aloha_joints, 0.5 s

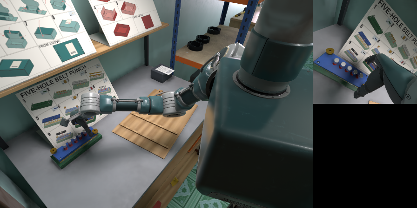R joints 28 24 -33 91 5 -79 52, 606 -169 101, 1 -1 -100, 93 -36 1, 96, tips 15 -11 123, 23 105 125, 6 101 125, -10 40 66, -22 39 59. Torso joints 814. Base. Camera 141 264 736, 20 -73 -66, -96 -29 3
[0.490, 0.426, -0.578, 1.592, 0.092, -1.375, 0.903, 1.00, 0.015, -0.011, 0.123, 0.023, 0.105, 0.125, 0.006, 0.101, 0.125, -0.010, 0.040, 0.066, -0.022, 0.039, 0.059, 0.814, 0.000, 0.000, 0.000]

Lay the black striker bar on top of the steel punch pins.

[0.475, 0.446, -0.554, 1.652, 0.090, -1.436, 0.926, 0.95, 0.015, -0.002, 0.124, 0.023, 0.098, 0.125, 0.006, 0.101, 0.125, -0.010, 0.041, 0.066, -0.022, 0.039, 0.059, 0.814, 0.000, 0.000, 0.000]
